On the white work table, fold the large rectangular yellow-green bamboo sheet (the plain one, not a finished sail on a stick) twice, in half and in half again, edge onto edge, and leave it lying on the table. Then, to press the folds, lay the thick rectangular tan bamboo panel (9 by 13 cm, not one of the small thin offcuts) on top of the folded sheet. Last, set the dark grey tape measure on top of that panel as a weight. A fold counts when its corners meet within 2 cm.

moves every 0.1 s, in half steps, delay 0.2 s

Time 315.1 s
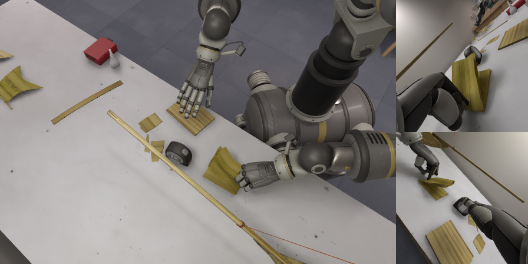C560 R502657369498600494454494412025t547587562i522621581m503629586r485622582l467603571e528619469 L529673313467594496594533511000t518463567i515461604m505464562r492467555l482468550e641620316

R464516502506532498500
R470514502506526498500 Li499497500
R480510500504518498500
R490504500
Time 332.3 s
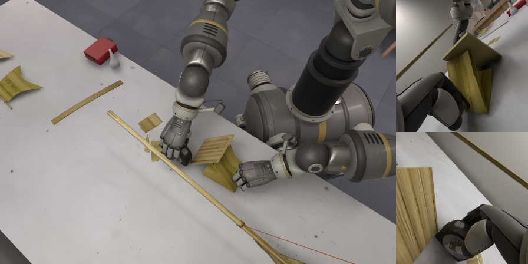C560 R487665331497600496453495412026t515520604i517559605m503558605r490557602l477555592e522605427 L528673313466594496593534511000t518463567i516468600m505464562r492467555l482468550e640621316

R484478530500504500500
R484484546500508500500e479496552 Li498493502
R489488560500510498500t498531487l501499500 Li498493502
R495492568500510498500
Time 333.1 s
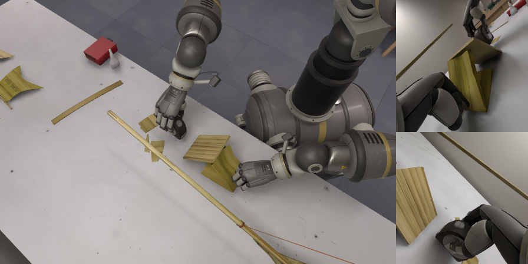C560 R486660355497600495443494418026t515520604i517559605m503558605r490557602l477555592e517607450 L527673314466594496593534511000t518463567i516465602m505464562r492467555l482468550e640621316

R522512546502506500500 Li499497502
R514514530502504500500e506506528 Li499497501
R508516514t497531487i501483495l501499500e504504514 Li499498501
R502518506e504506504
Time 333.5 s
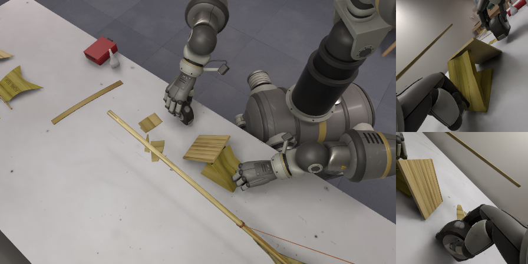C560 R490662364497600496440495420026t515520604i517559605m503558605r490557602l477555592e519610461 L527673313466594496593534511000t518463567i516466602m505464562r492467555l482468550e640621316

R500520502500502498500e504506498
R498516500 Li499498501
R500510498500500500500 Li499498501
Rt498526491i499487497m500491498r500497499l500499500
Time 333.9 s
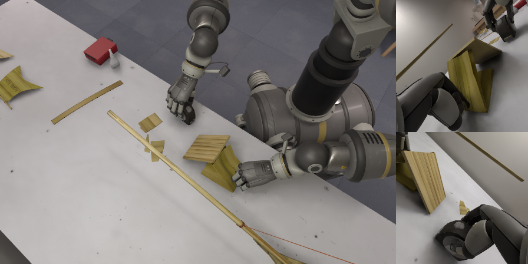C560 R491666364497600496439495421026t513520604i518559605m503558605r490557602l477556592e520612462 L527673313466594496593534511000t518463567i516467601m505464562r492467555l482468550e640621316

Rt499510498i500495499m500497499r500499500 Li499499501
Rt500499500i500501500m501500500r500501500l500500499
Rm500501500l500501500
Ri500501500r500501500
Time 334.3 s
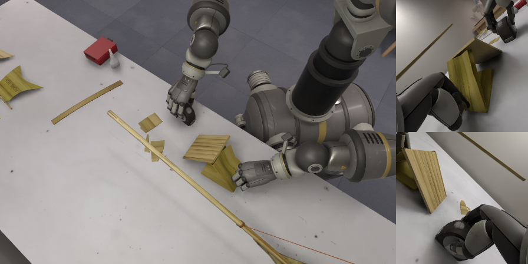C560 R491666364497600496440495420028t513518605i518559605m503558606r489558602l477557592e521612462 L527673313466594496593535511000t518463567i516467601m505464562r492467555l482468550e640621316

Rt499500500i500501500m500501500r500501500l500502500
Rt500498500i500503500m500503500r500503500l500503500 Li499498501
Rt500494500i500506500m500507500r500506500l500508500 Li499497501
Rt500491500i500509500m500509500r500509500l501508500
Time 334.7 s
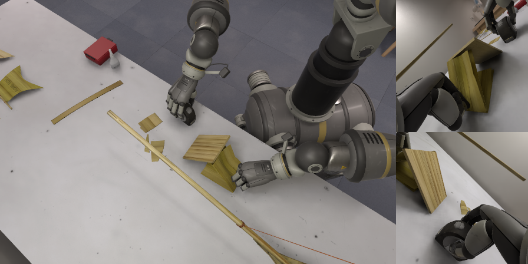C560 R491666364497600496440495420032t513517605i518561605m504560606r489560602l477559592e521612462 L527673313466594496593535511000t518463567i516467602m505464562r492467555l482468550e640621316

Rt499491500i500510500m500510500r500511500l500511500
Rt499491500i500511500m500510500r500511500l500512499 Li499496501
Rt500491500i500511500m500510500r500511500l499512498
Ri500506500
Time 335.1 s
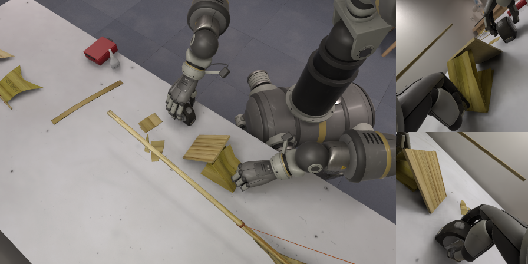C560 R491666364497600496440495420053t513507605i518573606m503572606r489572602l477572592e521612462 L527673313466594496593534511000t518463567i516467601m505464562r492467555l482468550e640621316

Rl500503499 Li499497502
Ri499499500 Li499498502
Li499499501
hold
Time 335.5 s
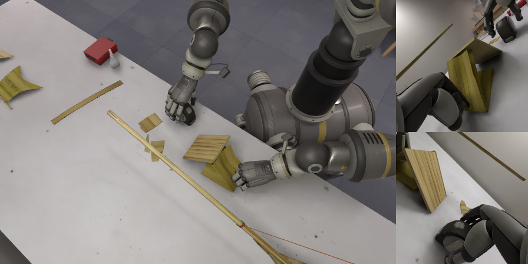C560 R491666364497600496440495420065t513500605i518578606m503578606r489579602l477580590e521612462 L527673313466594496593534511000t518463567i516467601m505464562r492467555l482468550e640621316

hold
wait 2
R498490498t500496500i500504500m500504500r500504500l500504498 L500514500i499499501
R498474498t500497500i500503500m500503500r500503500l500502499
R500452494498500496500t500495500i500506500m500505500r500506500l500505498 L500516502
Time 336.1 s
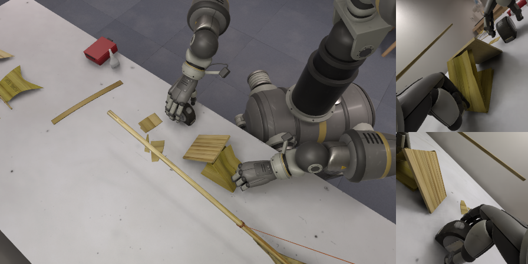C560 R491665364497600496440495420067t513499605i517579606m503579606r489579602l477580590e520611462 L527673313466594496593534511000t518463567i516467601m505464562r492467555l482468550e640621316

R502440486494498490500t500493499i500507499m500507499r500507500l500505497 L498516504
R502456470490496480500t500491497i500509497m500510498r500509499l500506496 Li500498500
R504480458486494472500t500490496i500509496m500511497r500510497l500508495 L498516504
R506494452484494468500t500489495i500512494m500511495r500510495l499512492 L496516504i499496501
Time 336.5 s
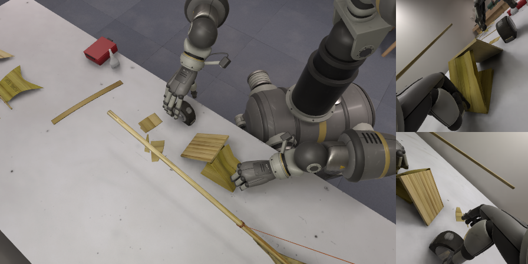C560 R491655361505600491440496420081t513491604i517588605m503587605r489588602l477585588e518607461 L527673314466594496593534511000t518463567i516468601m505464562r492467555l482468550e639621316

R506500452482496468500t500488493i500513492m500511493r500508495l500510493 L496516504i499496502
R504502454482496468500t499488493i500514492m500511492r500510493l499509492 L498516504
R504504454482494468500t498491493i501512491m500510493r500509494l498508492 L498516504
R506504452482494468500t500494496i501507494r500509494 L498516504i499496503
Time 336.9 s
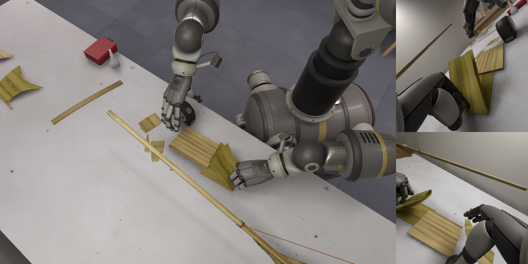C560 R494654349532592478444500417081t513476596i517600599m503603597r489601595l477597579e518608453 L526673314466594496593534511000t518463567i516469599m505464562r492467555l482468550e638622317

R510510452484496470500t501497497i501506494 L498516504
R516524458484498472500i500504495
R522538466484498476500l499502497
R522540476490498482500i500501498e522520470 Li499495502
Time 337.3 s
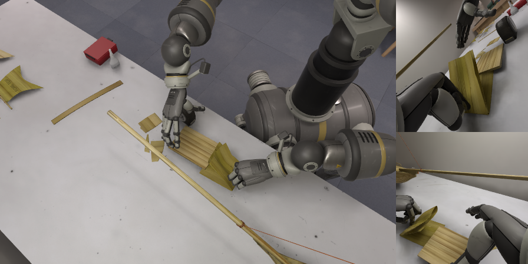C560 R497657339552579468446501416081t513472592i518606594m503607594r489608591l475601575e521611442 L525673315466594496593534511000t518463567i516470600m505464562r492467555l482468550e638623317

R514530486494500490500e508506484
R504516496 Li498494503
Li498493504
R500502500
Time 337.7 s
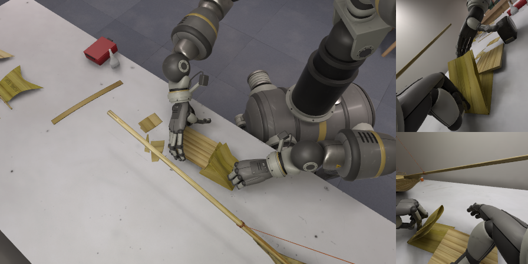C560 R500662336557574465447501415081t513472592i518607592m503607594r489608591l475601575e524614438 L525673315466594496593534511000t518463567i517470599m505464562r492467555l482468550e638623317

Li498493503
hold
Rt499501501i500499501m500498501r500498502l501498502 Li498492504
R494502502504500504500t499505504i500495504m500495504r500494504 L502514500500498498500i498492504
R490504506506502510500l501498502 L504510498
R482508512510502518500t500504503i500496503m500496503 L504506496500496500500i498492504
